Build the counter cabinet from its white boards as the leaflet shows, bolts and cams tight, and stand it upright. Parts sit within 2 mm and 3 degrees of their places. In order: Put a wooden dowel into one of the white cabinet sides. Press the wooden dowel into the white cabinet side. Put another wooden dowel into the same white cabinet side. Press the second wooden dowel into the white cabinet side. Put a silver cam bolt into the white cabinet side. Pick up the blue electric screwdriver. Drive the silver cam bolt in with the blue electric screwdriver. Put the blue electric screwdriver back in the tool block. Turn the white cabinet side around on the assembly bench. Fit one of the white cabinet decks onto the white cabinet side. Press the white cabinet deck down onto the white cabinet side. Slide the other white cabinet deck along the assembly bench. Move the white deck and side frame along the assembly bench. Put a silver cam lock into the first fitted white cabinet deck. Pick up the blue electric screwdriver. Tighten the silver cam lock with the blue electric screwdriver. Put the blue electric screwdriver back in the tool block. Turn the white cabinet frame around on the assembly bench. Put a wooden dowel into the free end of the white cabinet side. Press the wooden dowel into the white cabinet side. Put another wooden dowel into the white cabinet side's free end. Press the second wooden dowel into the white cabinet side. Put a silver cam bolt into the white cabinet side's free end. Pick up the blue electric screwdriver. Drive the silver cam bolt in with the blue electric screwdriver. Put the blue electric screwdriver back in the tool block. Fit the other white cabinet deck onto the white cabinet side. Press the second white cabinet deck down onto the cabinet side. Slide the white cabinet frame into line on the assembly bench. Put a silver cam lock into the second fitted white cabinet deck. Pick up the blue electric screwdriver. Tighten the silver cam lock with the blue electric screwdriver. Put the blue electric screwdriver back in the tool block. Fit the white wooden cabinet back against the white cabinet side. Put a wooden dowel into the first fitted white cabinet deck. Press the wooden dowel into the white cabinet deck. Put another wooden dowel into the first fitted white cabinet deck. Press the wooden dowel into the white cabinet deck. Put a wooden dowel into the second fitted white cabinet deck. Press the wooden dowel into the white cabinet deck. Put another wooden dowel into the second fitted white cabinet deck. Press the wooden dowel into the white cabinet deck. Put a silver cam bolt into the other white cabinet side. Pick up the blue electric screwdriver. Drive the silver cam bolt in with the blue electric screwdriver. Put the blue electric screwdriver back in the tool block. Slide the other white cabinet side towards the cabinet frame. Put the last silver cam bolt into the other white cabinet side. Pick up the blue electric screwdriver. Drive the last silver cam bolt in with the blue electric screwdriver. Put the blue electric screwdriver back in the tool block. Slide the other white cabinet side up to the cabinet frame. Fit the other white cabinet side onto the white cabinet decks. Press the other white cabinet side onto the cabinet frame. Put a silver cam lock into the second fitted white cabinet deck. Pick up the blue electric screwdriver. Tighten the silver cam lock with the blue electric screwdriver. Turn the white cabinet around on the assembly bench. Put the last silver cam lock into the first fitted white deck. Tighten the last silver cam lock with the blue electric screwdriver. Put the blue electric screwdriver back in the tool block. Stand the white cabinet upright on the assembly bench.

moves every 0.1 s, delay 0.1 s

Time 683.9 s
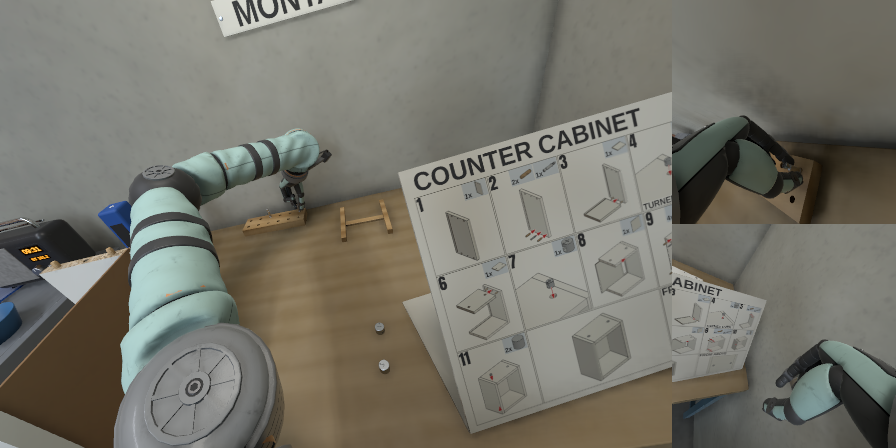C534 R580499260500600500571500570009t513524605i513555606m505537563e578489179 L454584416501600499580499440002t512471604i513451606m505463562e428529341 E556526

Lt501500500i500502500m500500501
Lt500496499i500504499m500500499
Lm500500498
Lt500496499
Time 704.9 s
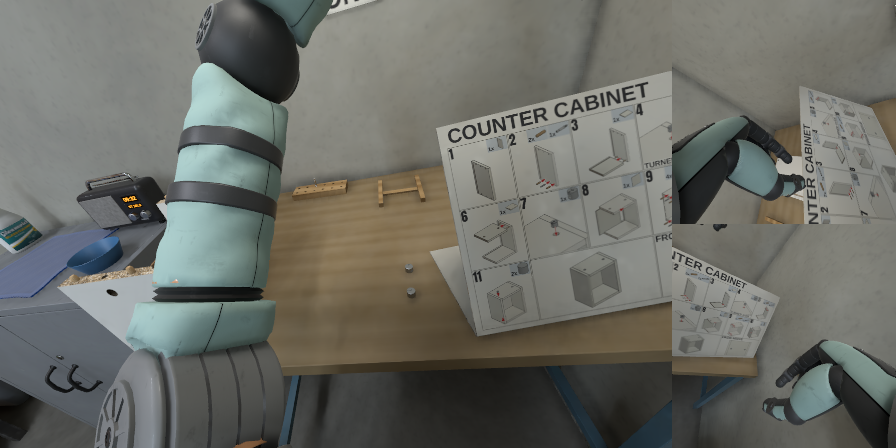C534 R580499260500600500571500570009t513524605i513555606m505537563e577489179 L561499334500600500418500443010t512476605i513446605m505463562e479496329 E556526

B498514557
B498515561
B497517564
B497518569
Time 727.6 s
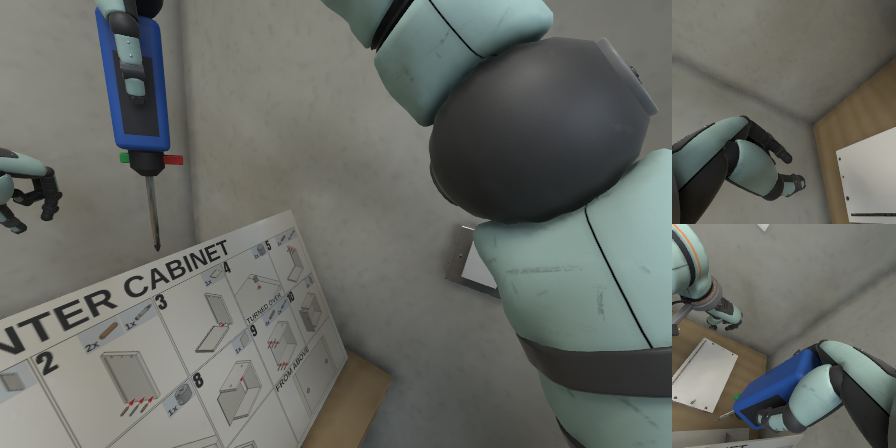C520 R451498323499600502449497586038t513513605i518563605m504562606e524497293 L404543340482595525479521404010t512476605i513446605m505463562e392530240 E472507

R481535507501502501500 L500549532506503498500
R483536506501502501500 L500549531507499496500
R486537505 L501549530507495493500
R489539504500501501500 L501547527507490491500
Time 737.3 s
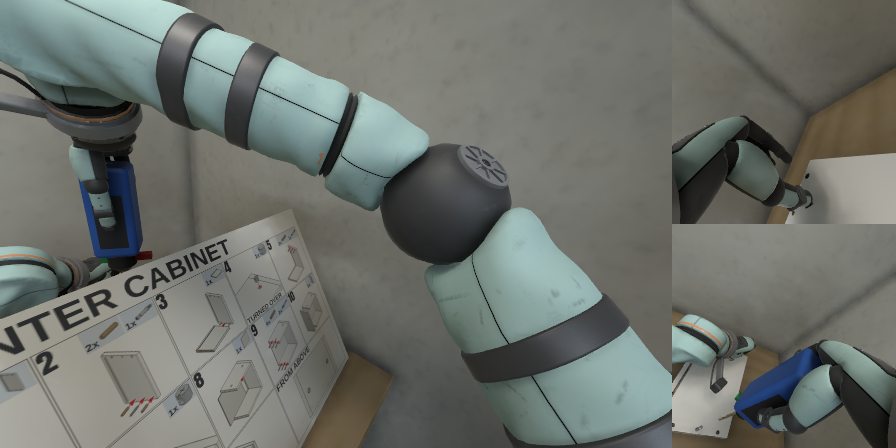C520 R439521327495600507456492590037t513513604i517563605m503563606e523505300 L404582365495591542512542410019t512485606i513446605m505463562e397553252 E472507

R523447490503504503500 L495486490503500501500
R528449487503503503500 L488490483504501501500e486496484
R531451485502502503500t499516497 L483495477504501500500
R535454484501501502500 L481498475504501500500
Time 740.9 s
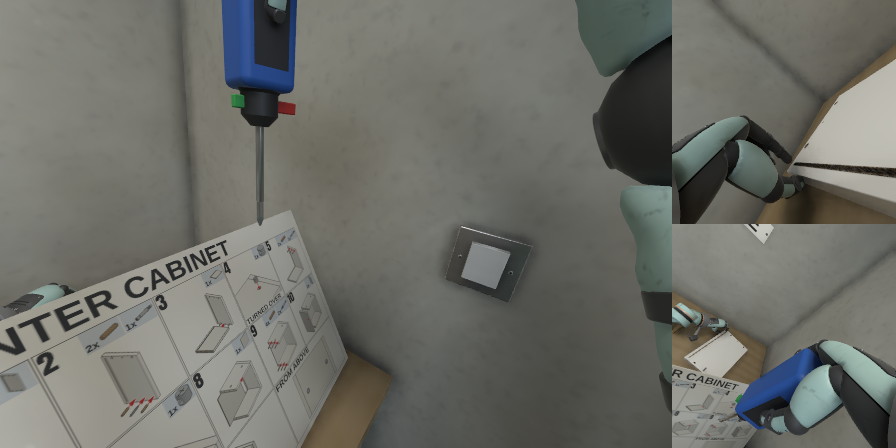C520 R483479312500600500441500580037t510514604i517563605m504563606e550487290 L389593357494582557508557418010t512477604i513446605m505463562e388565239 E472507

L511498514t502498500
L510498511
L508498508e508496512
Le505496508
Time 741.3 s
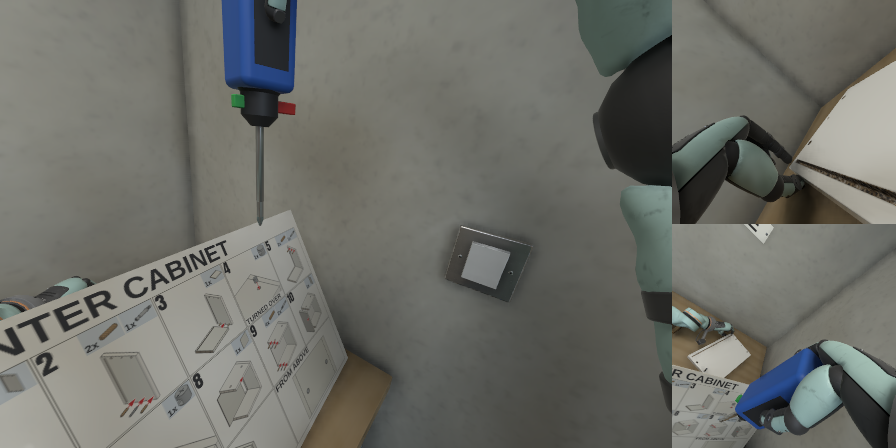C520 R483478312500600500441500580037t510514604i517563605m504563606e550487290 L393593362494582557508557419009t512476604i513446605m505463562e392564245 E472507

L502497500
Rt500516498
hold
hold
Lt500501500
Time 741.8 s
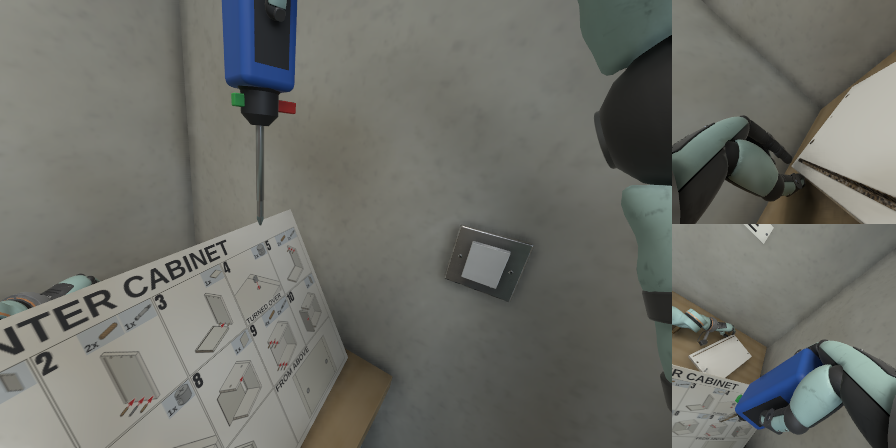C520 R483478312500600500441500580037t510514604i517563605m504563606e550487290 L393593363494582557508558419008t513475604i513446605m505463562e392564245 E472507

L502499501
L504499504t499501500
L507499508
L511499512
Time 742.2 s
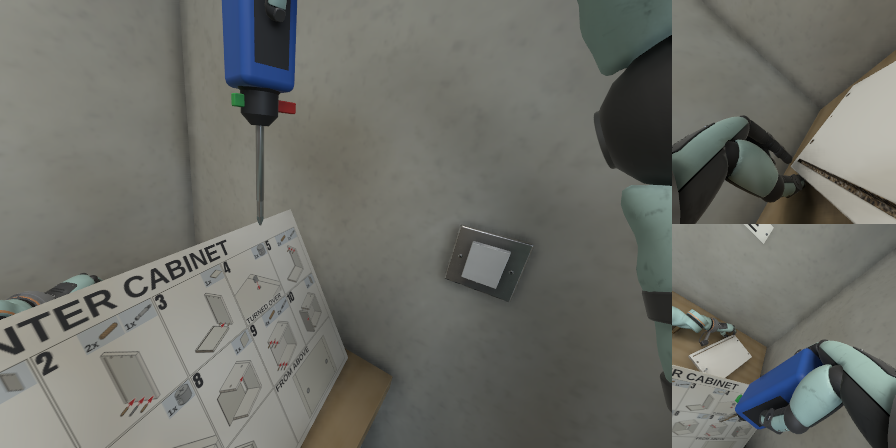C520 R483478312500600500441500580037t510514604i517563605m504563606e550487290 L394593365494582557508557419010t512477604i513446605m505463562e394564247 E472507

L512499514
L512499515
L513498514
Rt501516497i500495500 L513498513t502499501
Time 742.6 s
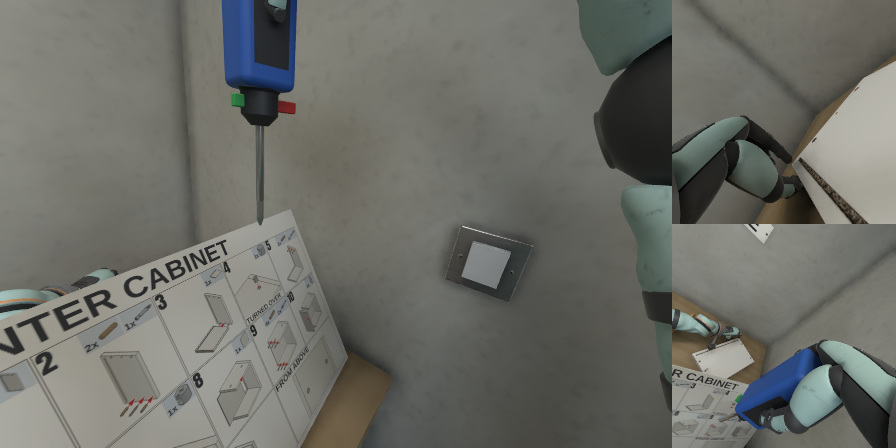C520 R483478312500600500441500580037t510514604i517563605m504563606e550487290 L399593372494582557508557418010t512477604i513446605m505463562e401563254 E472507

L512497511
L511498508t502498500
L508498504
L504498500
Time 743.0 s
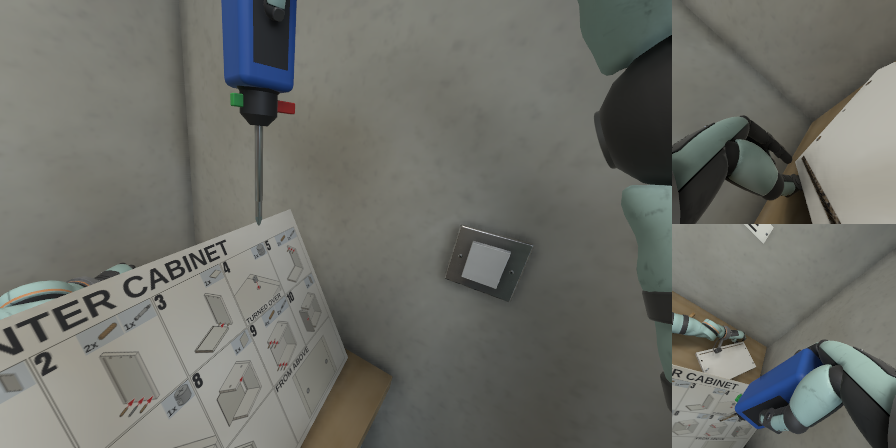C520 R483478312500600500441500580037t511514604i518564605m504563606e550487290 L402593377494582557508557419009t513476605i513446605m505463562e406563259 E472507

L502498498
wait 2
Lt500501500
hold
L502499496
hold
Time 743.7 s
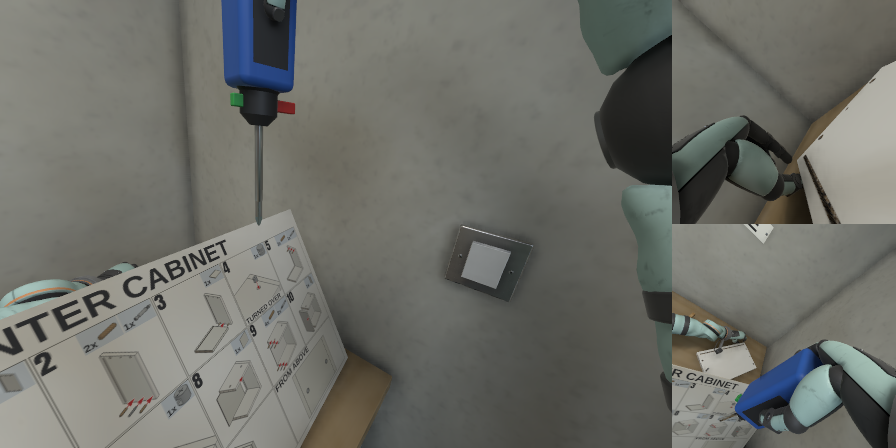C520 R483478312500600500441500580037t511514604i518564605m504563606e550487290 L403593377494582557508558419009t513476605i513446605m505463562e406563259 E472507

hold
hold
L499493496
L497486495
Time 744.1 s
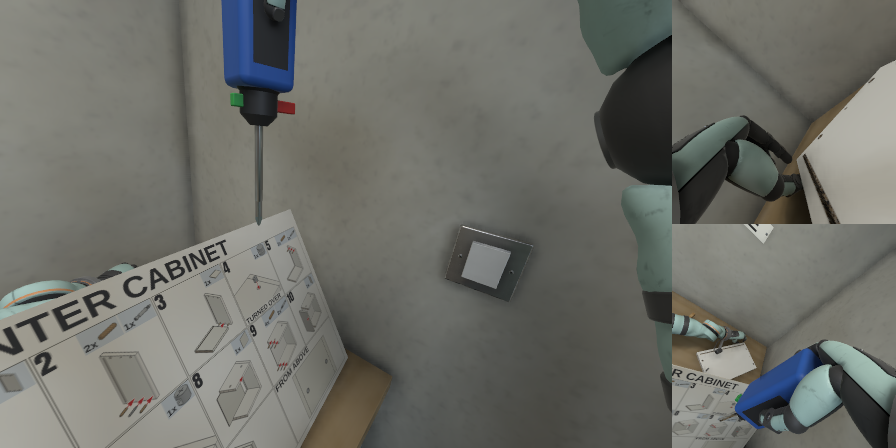C520 R483478312500600500441500580037t511514604i518564605m504563606e550487290 L403593376494582557508557419009t513476605i513446605m505463562e406562259 E472507

L498482496
L500480497
L501486497
L502494497
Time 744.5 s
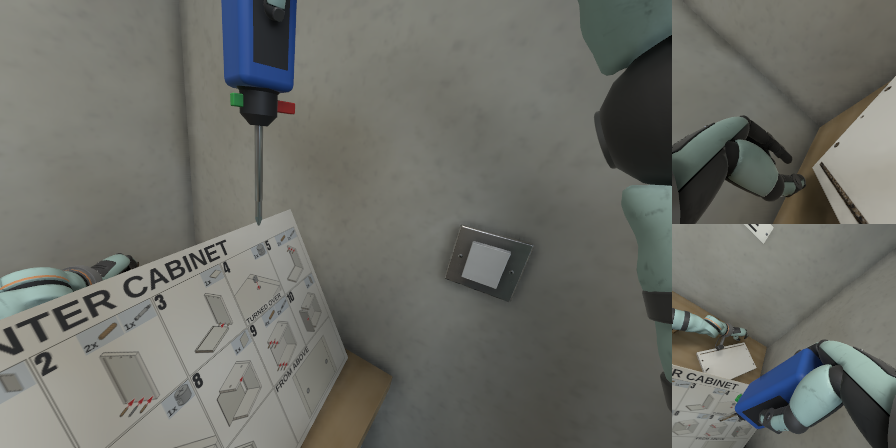C520 R483478312500600500441500580037t511514604i518564605m504563606e550487290 L401586376494582557508558419009t513476605i513446605m505463562e405558258 E472507

hold
hold
R501497498 L502497497
R502491496e498495498 L502490497e505498501
R503482494501500500500e501484493 L502480496501500500500e512494501
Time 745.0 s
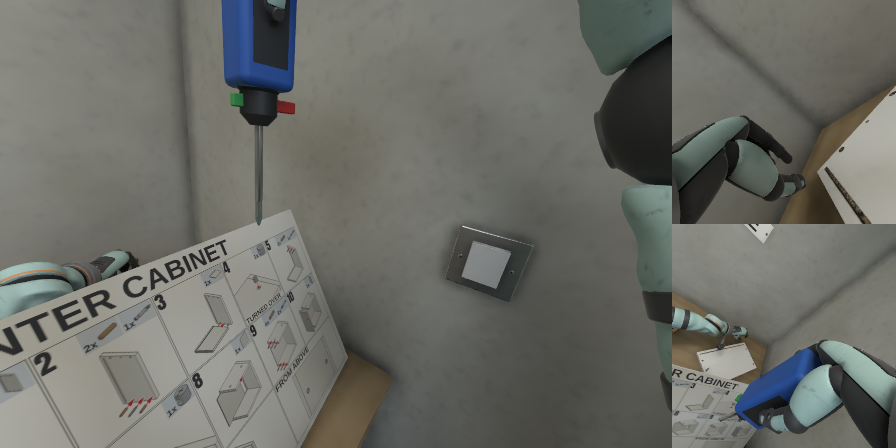C520 R483478312500600500441500580037t511514604i518564605m504563606e550486289 L401585376494582557508557419009t513476605i513446605m505463562e405558258 E472507

R503475493e503475490 L503473495e518488501
R503471494e499473489 L503470494e523484502
R502472498e495476491 L502472496e526482505
R499477501e495480495 L500477498e529481507
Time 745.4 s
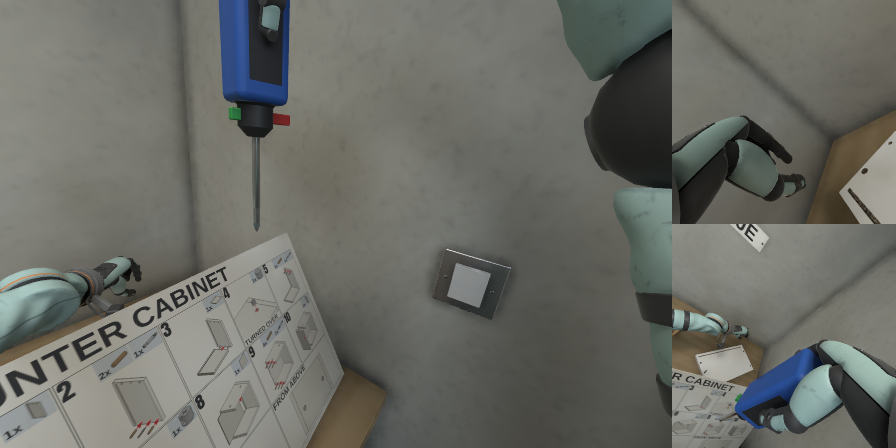C518 R481478316500600501440499580037t511514604i518564605m504563606e547486290 L398584381494581558508558419009t513476605i513446605m505463562e410562264 E472507

R498481503e497481497 L500480498e530479507
R499481503e498481498 L503474496501500501500e523475503
R500485501e501483501 L505472494502500502500e523470502
R500492501500500500500e502489504 L503481493e522475504
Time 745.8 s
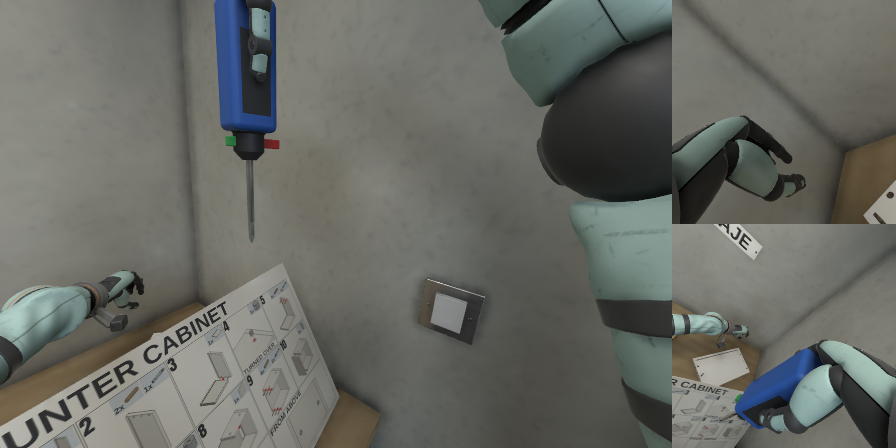C515 R477482322500600500440500580037t511514604i518564605m504563606e544488294 L394585386494581559508559420009t513476605i513446605m505463562e417562270 E472507

R500498501e499498504 Le512489503
L502500497
R499498500
hold
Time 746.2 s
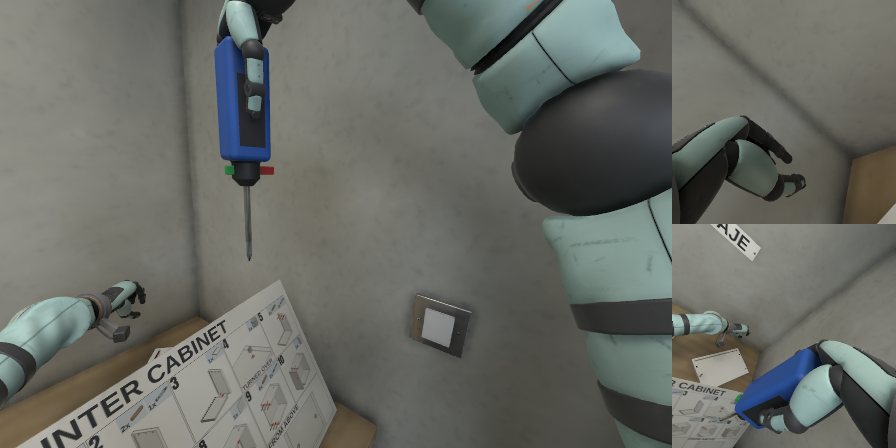C515 R475485326500600500440500580037t511514604i518564605m504563606e543491298 L393587388493580559508560420009t513476605i513446605m505463562e419562273 E472507

hold
Lt500502501i500497501m500500502
Lt499510502i500487502m499500513
Lt499522501i502478501m498485532
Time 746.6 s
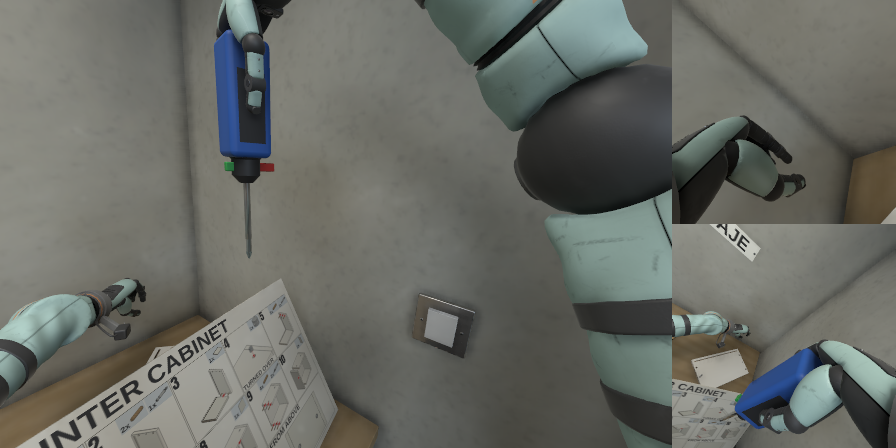C515 R476485325500600500440500580037t511514604i518564605m504563606e544491297 L394586388493580559508560420011t513477605i513444606m505463563e419562273 E472507

Lt500529499i505472499m498461540
Lt500526497i505477497m499450530
Li506486497m502463513
Lm502478501
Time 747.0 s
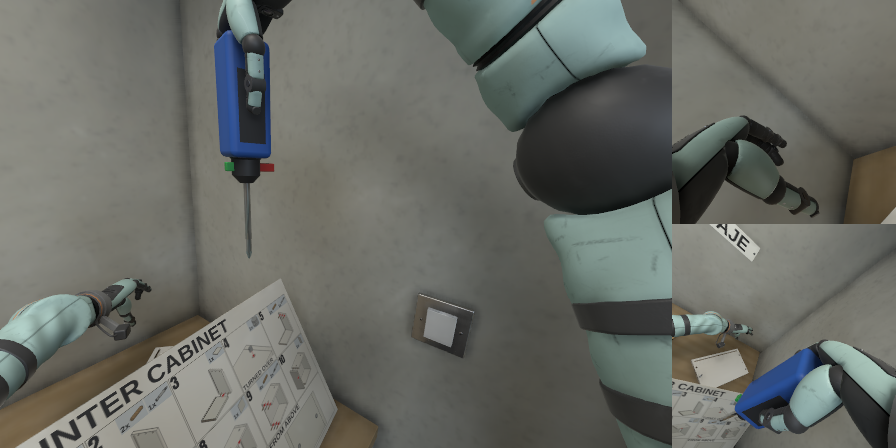C515 R475485325500600500440500580037t511514604i518564605m504563606e544491297 L394586388493580559508560420074t512506605i517414605m503425605e420562273 E472507

Li502497499m502491499
hold
L505495496499501499500
L516489497497504498500e497497499
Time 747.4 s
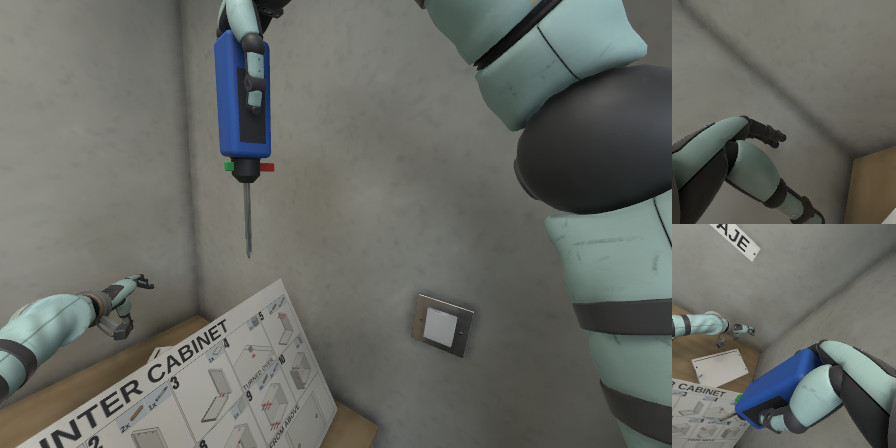C515 R476485325500600500440500580037t511514604i518564605m504563606e544491297 L394586388493580559508559420081t512510603i520412605m506411605e420562273 E472507

L535483495493510496500e492494497
L554484488486514495500e490490496
L566494476478516496500e489484497
L566514460468514498500e490482495
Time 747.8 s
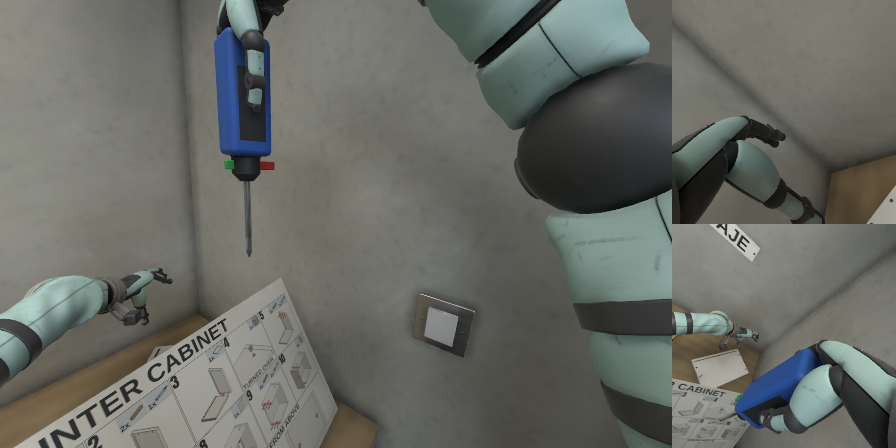C515 R476484325500600500440500580037t511514604i518564605m504563606e544491297 L412581385506589546498546411081t512511603i520412605m506411605e415557271 E472507

L554533444461509501500e491482496
L534544432458503505500e491483494
L515544430461498508500e492485494
L502535440468496508500e496489496
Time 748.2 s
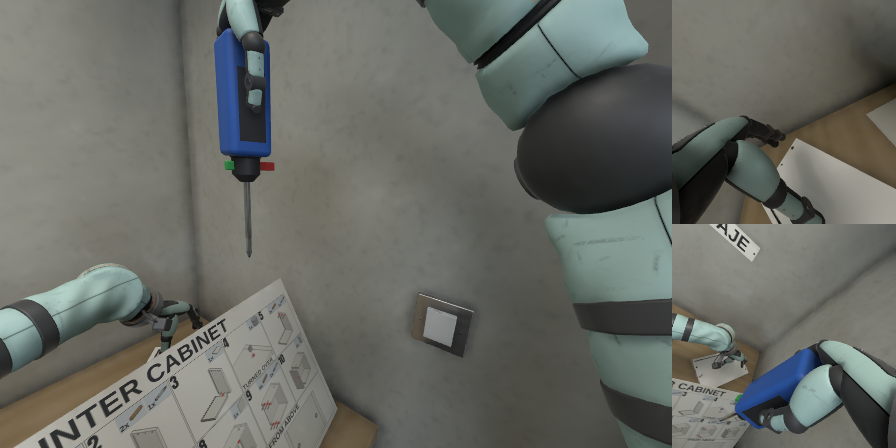C515 R475485325500600500440500580037t511514604i518564605m504563606e543491297 L430598360504599491489491401081t512511603i520412605m506411605e409549268 E472507

L497520459479497506500
L498507480490499503500
hold
hold
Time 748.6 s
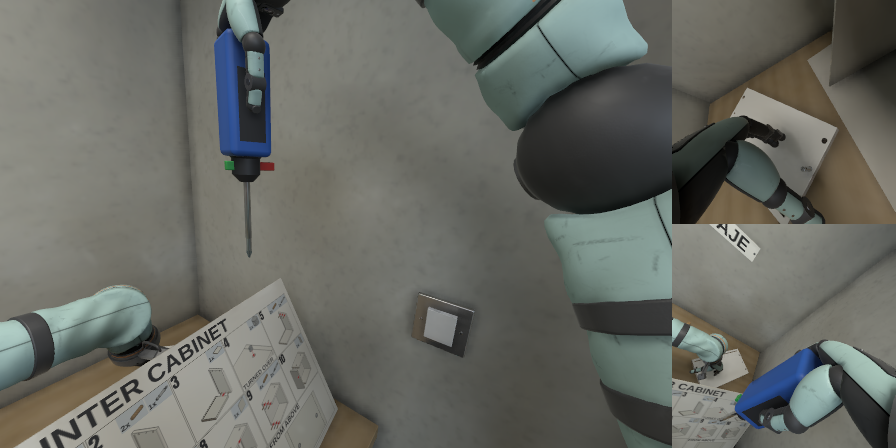C515 R476484325500600500440500580037t511514604i518564605m504563606e544491297 L430606345498594466494466406081t512511603i520412605m506411605e408547267 E472507

hold
hold
hold
L500498499
L499497500
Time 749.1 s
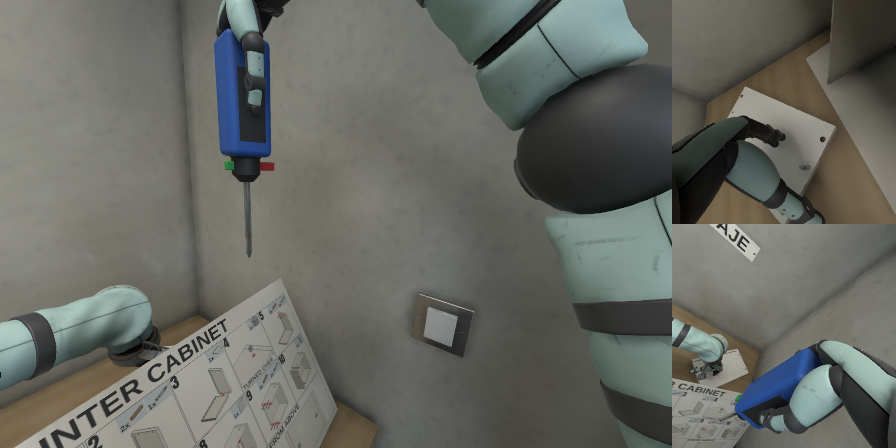C515 R476484325500600500440500580037t511514604i518564605m504563606e544491297 L430605345498594466494466406081t512511603i520412605m506411605e408547267 E472507

hold
hold
L501500498t500499501i500502501m500503501
L500502499t500493502i500507501m500508501
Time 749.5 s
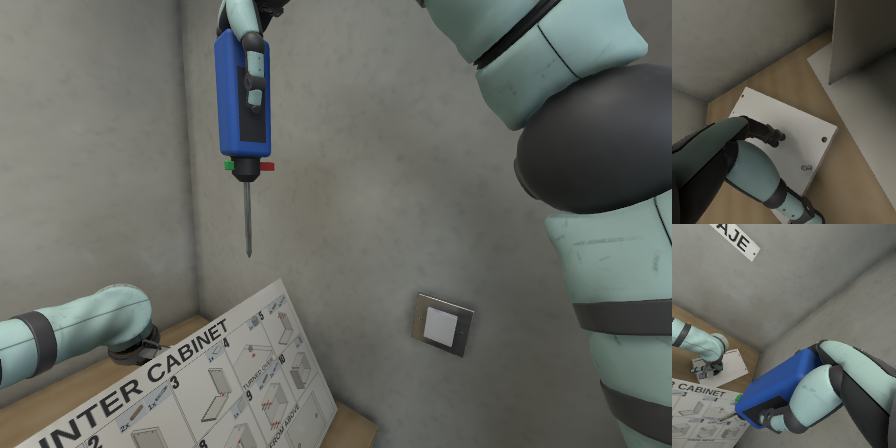C515 R476484325500600500440500580037t511514604i518564605m504563606e544491297 L430606345498594466494466406081t512511603i520412605m506411605e408547267 E472507

L500503499t500488501i500512500m500513500
L500503499t500488501i500511500m500511500
L501503498t501490500i500510500m500511500
L501502498t500491499i500511500m500512500
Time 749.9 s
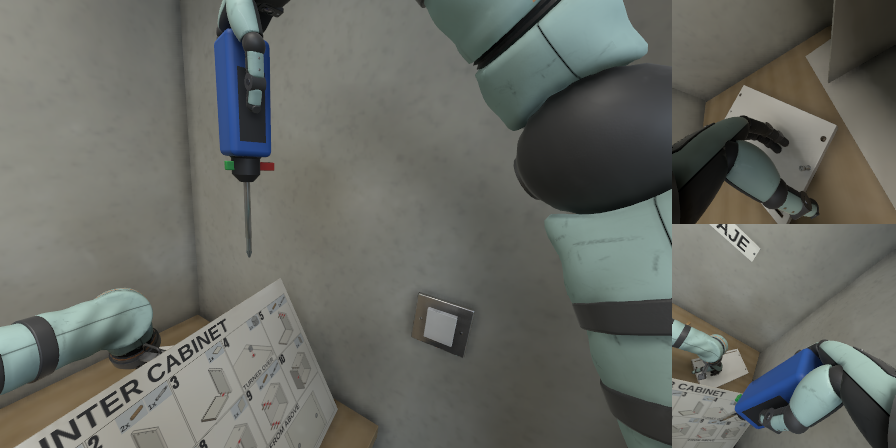C515 R476484325500600500440500580037t511514604i518564605m504563606e544491297 L430608345498594466494466406061t512498605i520425605m506424605e408549267 E472507

L500502498t500490500i500512500m500512500
L500503499t500489500i500511500m500512500
L501503499t500489500i500511500m500511500
L501503498t500490500i500505500m500505500
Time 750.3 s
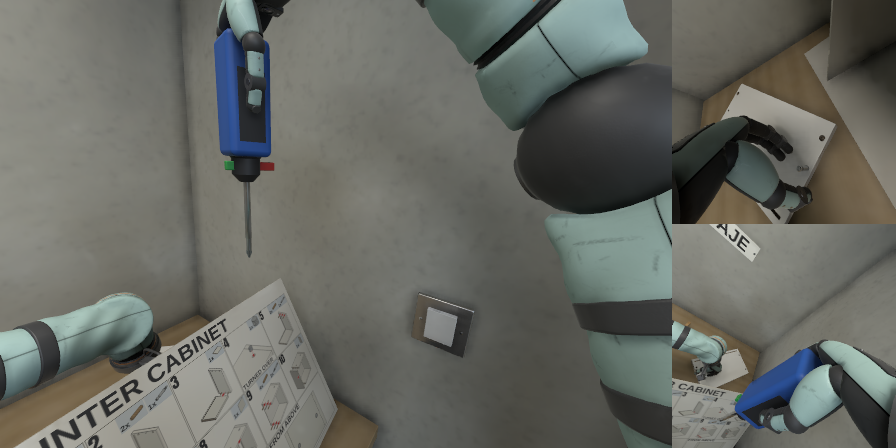C515 R476484325500600500440500580037t511514604i518564605m504563606e544491297 L429610345498594466494466406035t513486605i520439606m506439606e408550268 E472507

L500503498t500497500i500501500m500501500
L500503498t501497499i500504499m500504499
L501503498t500499500i500502500m500503500
L501503499i500501500m500501500
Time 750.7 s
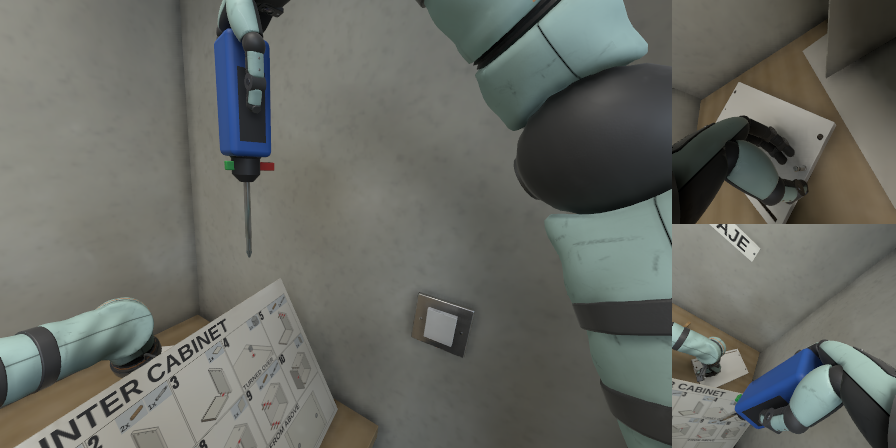C515 R476484325500600500440500580037t511514604i518564605m504563606e544491297 L429612345498594466494466406025t513481604i520443605m506443605e408551268 E472507

L500503499t500495499i500502499m500501499
L500504498t500499500i500501500m500501500
L501505498t500496499i500502499m500503499
L501505498t500500501i500499501m500500501
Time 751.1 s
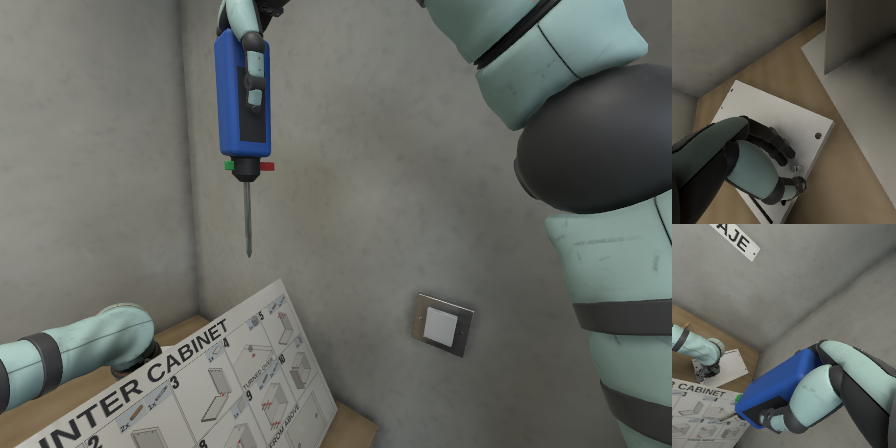C515 R476484325500600500440500580037t511514604i518564605m504563606e544491297 L430614345498594466494466406022t513479604i520444605m506444605e408552268 E472507

L500505499t500497500i500501500m500501500
L500504499t500500501i500499501m500499501
Lm500499500
L500500498t500501500
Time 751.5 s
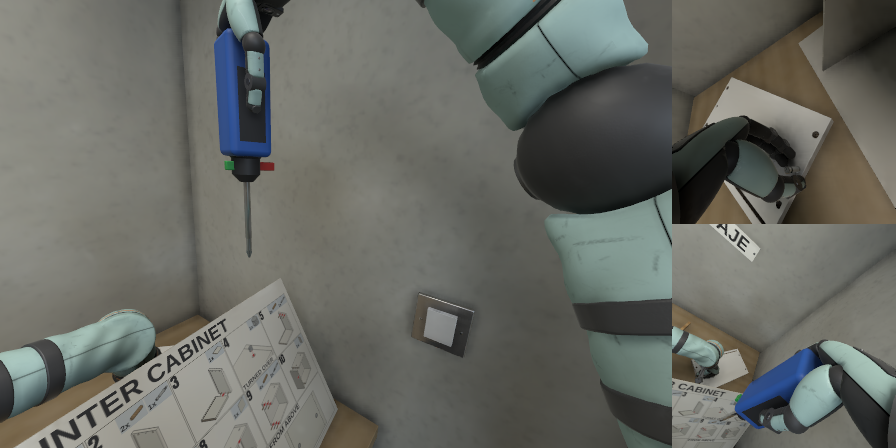C515 R476484325500600500440500580037t511514604i518564605m504563606e543491297 L429617345498594466494466406021t513478605i520444606m506444605e409554268 E472507

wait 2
Li501499500
hold
Lt500497500i501503500m500503500
Lt500495500i500505500m500505500
hold
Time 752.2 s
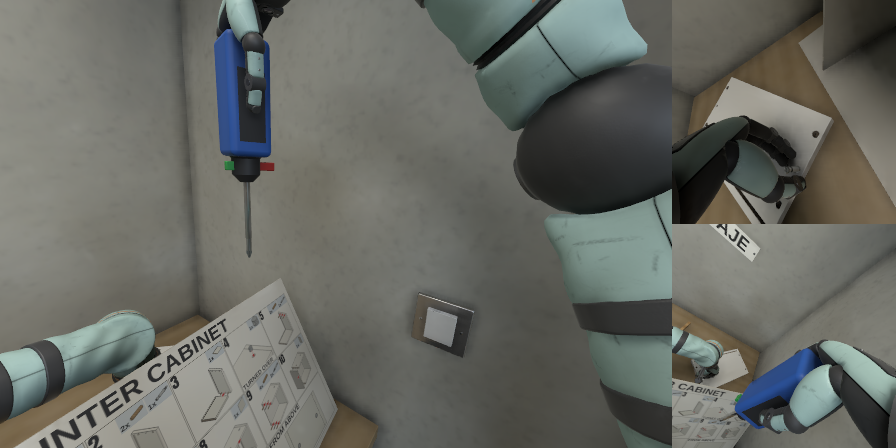C515 R476484325500600500440500580037t511514604i518564605m504563606e544491297 L429617345498594466494466406017t513476604i520447605m506446605e409554268 E472507

Lt500495500i500505500m500505500
Lt500496500i500505500m500505500
Lt500496500i500505500m500505500
Lt500496500i500506500m500505500
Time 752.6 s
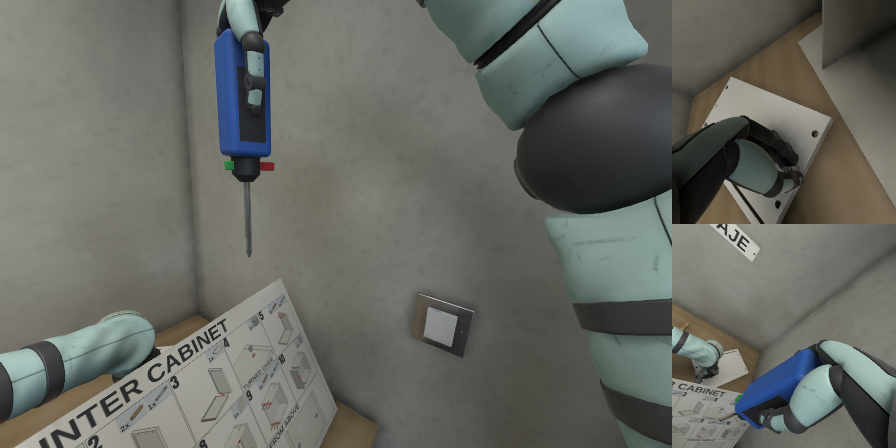C515 R476484325500600500440500580037t511514604i518564605m504563606e544491297 L429617345498594466494466406007t513471605i520453606m506451605e408554268 E472507

Lt500495500i500506500m500505500
Lt499500500m500505500
Lt500496499i499502499m500501499
Lt501492497i498502498m499502498
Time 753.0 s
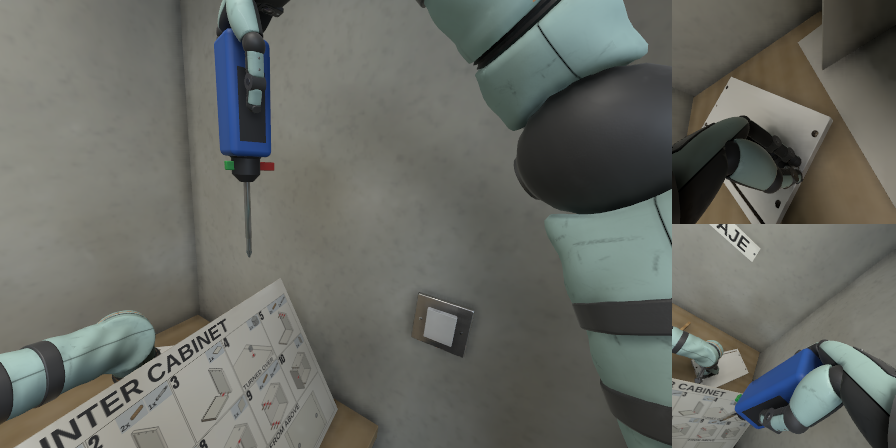C515 R476484325500600500440500580037t511514604i518564605m504563606e543491297 L429617345498594466494466406001t513470605i520457606m506456606e408554268 E472507

Lt501489495i498503497m499503497
Lt501489496
Ri501494499 Lt501489497i499504498m500505499
Lm500504499
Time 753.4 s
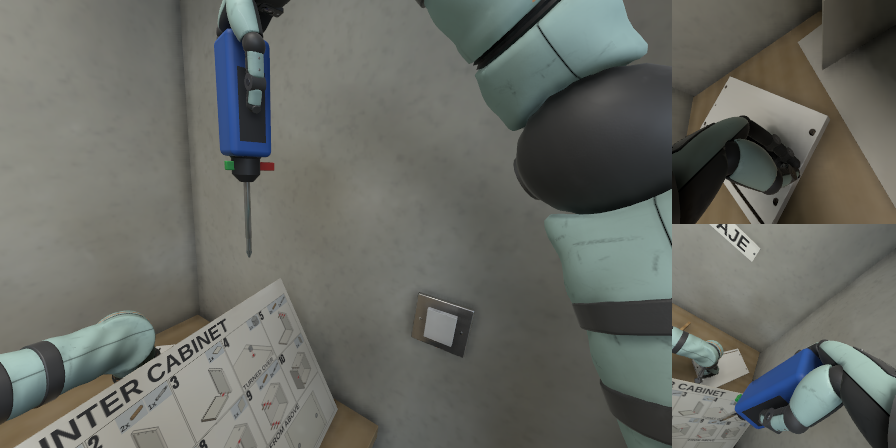C515 R476484325500600500440500580037t511514604i518564605m504563606e544491297 L429617345498594466494466406000t513464603i519459604m505458604e408554268 E472507

hold
Lt501496499i500503500m500501500
L501498499
L500498498
L498498495500502500500t501495498m500502499
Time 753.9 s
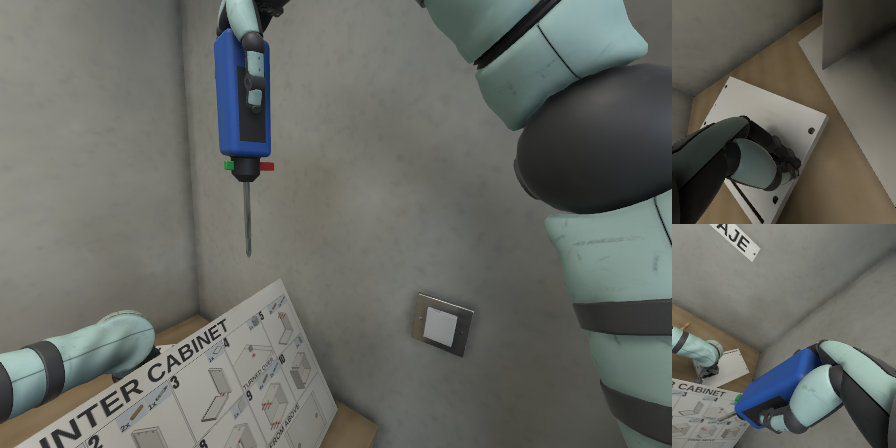C515 R476484325500600500440500580037t511514604i519563605m504563606e544491297 L429617345498594466494466406000t513464604i520459605m505458604e408554268 E472507

L495498491500504500500
L491499486500506500500i499504498
L489499483500507500500
L489498481500507500500
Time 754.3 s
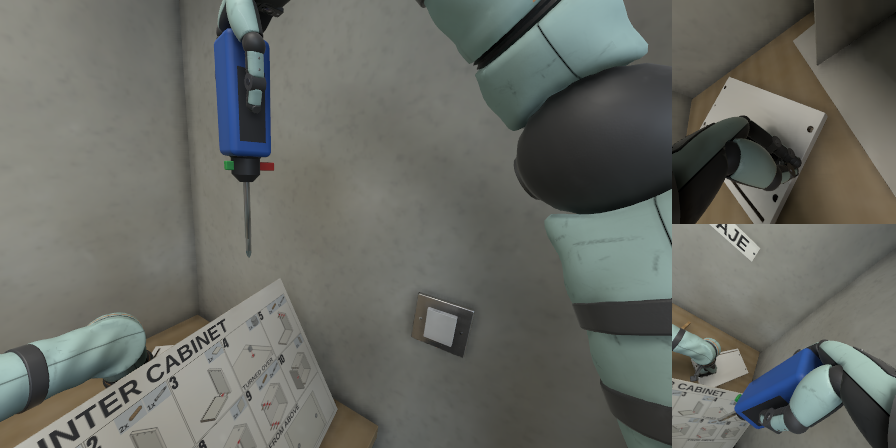C515 R476484325500600500440500580037t511514604i519563605m504563606e543491297 L426617341495594466487466407000t513463603i520458605m505458604e403553264 E472507

L490498480500507500500t501495499m500503499
L491498480500507500500t501494498i498505498e486497488
L491498481499506500500t501493497m500504498
L491498481499506500500t501493497
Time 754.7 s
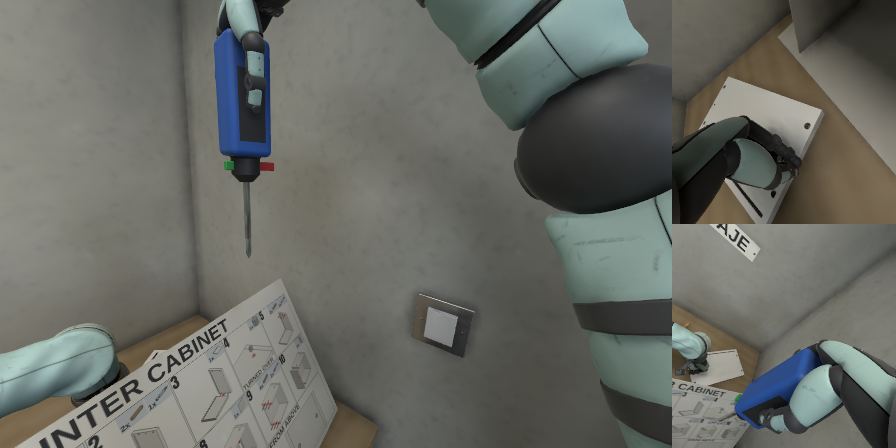C515 R476485325500600500440500580037t511514604i519563605m504563606e544491297 L422617334492594467478466409000t513462603i521458605m505458605e396552258 E472507

L491499481500506500500
L491499480500506500500
L492498480500505500500t500501500i499502499m500501499
L492498480499505500500
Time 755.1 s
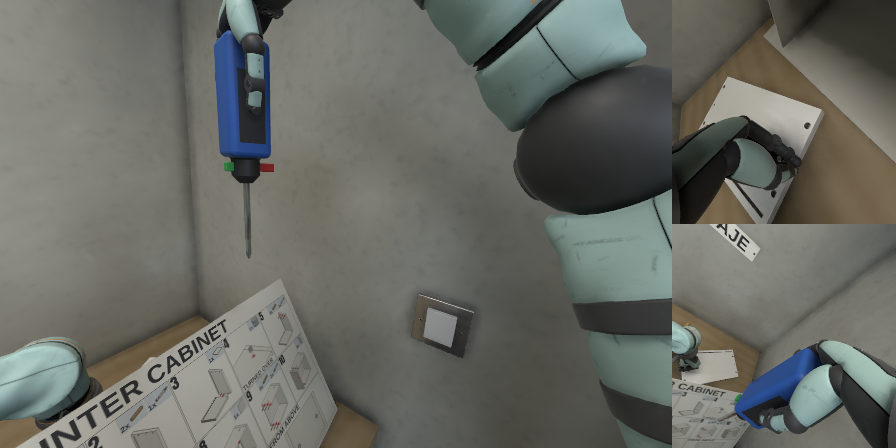C515 R475485325500600500440500580037t511514604i519563605m504563606e544491297 L418617326489594468470466411000t513462603i521458605m505458605e389552251 E472507

L492499480499505500500m499500500
L492499481500504500500i499502500
L492498481500504500500t500499500i499503500m500501500
L493498484500504500500
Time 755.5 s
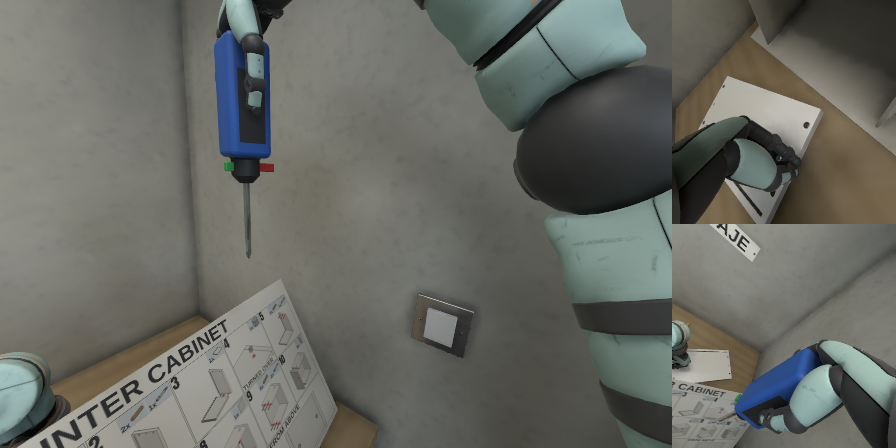C515 R475485325500600500440500580037t511514604i519563605m504563606e544491297 L414617318486594469464466413000t513464603i521457606m505457605e384551244 E472507

L495498488499503500500
L498499493
hold
L502498499500500500500
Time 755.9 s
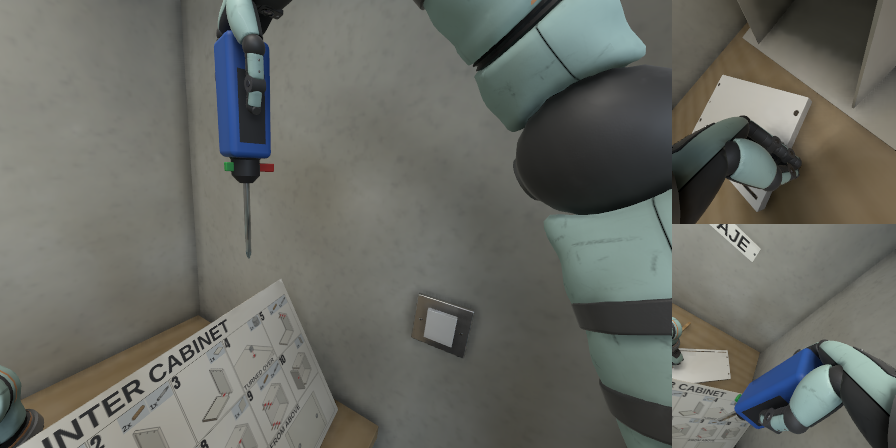C515 R475485325500600500440500580037t511514604i519563605m504563606e544491298 L412617314485594469461465415000t513464604i520458605m505458605e383551241 E472507

hold
hold
L501492499
Rt501516497i499494499 L501485500t500502500i500498500m500497500
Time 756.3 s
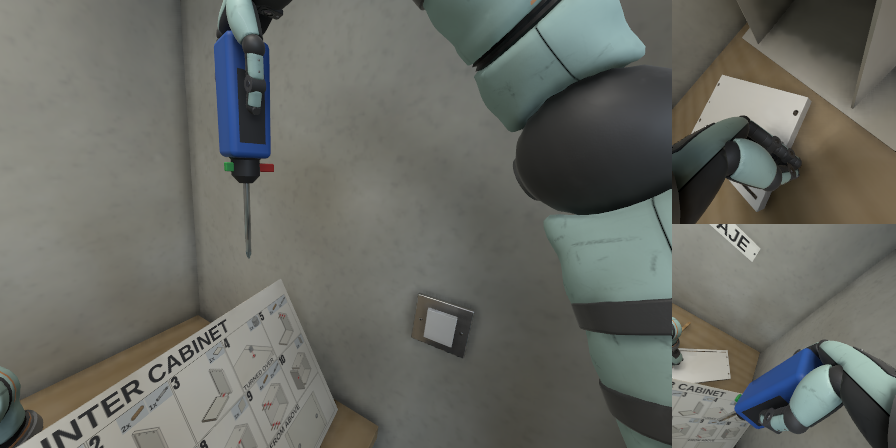C515 R475485325500600500440500580037t511514604i519563605m504563606e544491297 L412617314485594469461465415000t513464604i520458605m505458605e383550241 E472507

L503482504t500508501i500492501m500491501
L507482509t500513501i500487500m500487500
L510489515500501500500i500488500m500489500
L511498518
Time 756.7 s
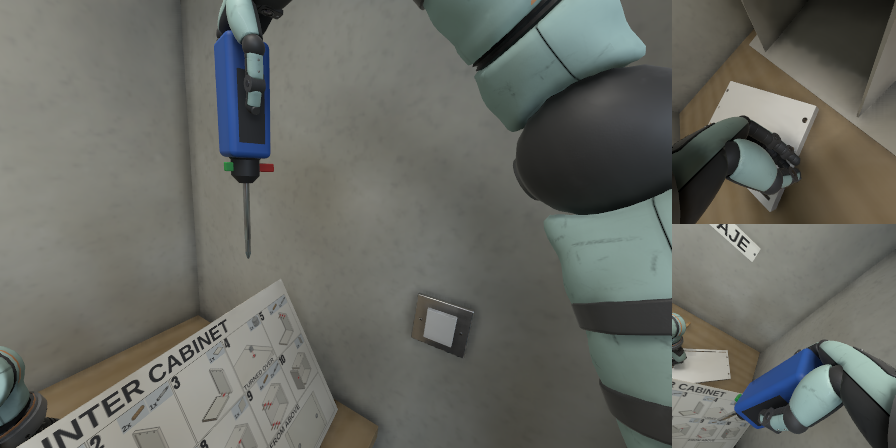C515 R475485325500600500440500580037t511514604i518563605m504563606e544491298 L413610317485594469460465415011t513472604i520450606m505448605e385548245 E472507

L508507513i500496500
L503513504
L499513497501501500500
L498510492
